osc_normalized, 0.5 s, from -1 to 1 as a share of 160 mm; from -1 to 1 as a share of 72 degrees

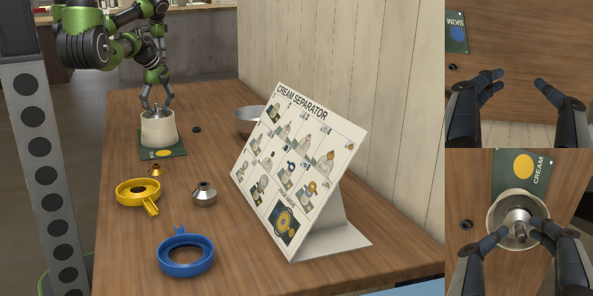R 271 -21 124, -9 -3 -100, -99 -5 9, 33, tips 0 -25 146, 12 25 146, -12 24 147. L 401 321 232, 0 0 -100, 19 98 0, 50, tips 0 34 145, 12 -32 147, -12 -32 147. Base. Camera -115 -1362 545, 39 84 -39, 90 -44 -4

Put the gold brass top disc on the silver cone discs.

[0.051, -0.159, 0.427, 0.001, -0.001, -0.073, 0.34, 0.000, -0.040, 0.001, 0.000, 0.037, 0.000, 0.000, 0.039, -0.004, -0.013, -0.432, -0.034, -0.006, 0.005, -0.135, 0.59, 0.000, -0.098, -0.019, 0.000, 0.089, -0.014, 0.000, 0.089, -0.014, 0.000, 0.000, 0.000]
